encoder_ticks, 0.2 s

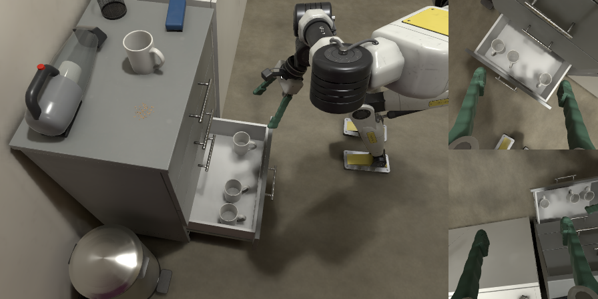R joints 170 0 -103 96 -73 38 -173, 522 19 898, -3 0 -100, 0 100 0, 124. L joints 139 43 -113 130 -83 -29 24, 556 329 658, 36 18 -92, 44 -90 0, 124. Torso joints 185. Camera 567 977 1521, 9 -48 -87, -98 -17 -1
3977,2045,882,3135,1218,2481,84,124,3624,2538,766,3529,1108,1715,2326,124,185

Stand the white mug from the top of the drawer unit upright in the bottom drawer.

3976,2045,881,3135,1218,2480,84,124,3710,2553,743,3535,1141,1769,2254,124,186
